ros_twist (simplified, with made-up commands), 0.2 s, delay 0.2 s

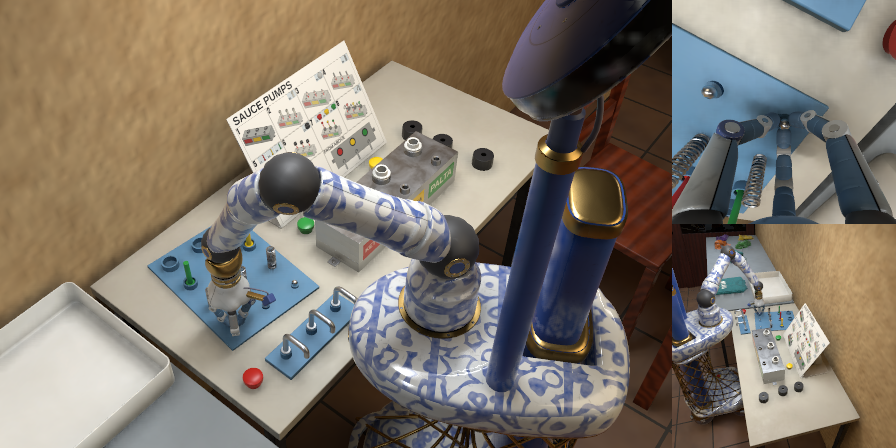R 488 3 824, 0 1 -100, 63 78 1, 11, tips 0 -14 147, 13 7 147, -10 6 147. Base. Camera 90 937 2153, 13 -68 -72, -99 -17 -1

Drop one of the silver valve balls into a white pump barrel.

twist: {linear: {x: -0.063, y: -0.097, z: 0.101}, angular: {x: 0.00, y: 0.00, z: -0.02}}
gripper: {position: 0.000}
thumb: {thumb_x: 0.000, thumb_y: 0.000, thumb_z: 0.000}
index: {index_x: 0.000, index_y: 0.000, index_z: 0.000}
middle: {middle_x: 0.000, middle_y: 0.000, middle_z: 0.000}
cmd_vel: {linear: {x: 0.000, y: 0.000}, angular: {z: 0.00}}
